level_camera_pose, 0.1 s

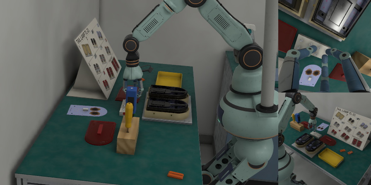R 26 780 1722, 11 99 -6, -14 -4 -99, 21, tips 0 -33 147, 10 6 147, -10 6 147. Base. Camera 871, 3 40 91, 100 -6 0
R507695680511599494486496401021t500500500i500500500m500500500 B500500500

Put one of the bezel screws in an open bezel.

R503697677512599494510493401022i501501500
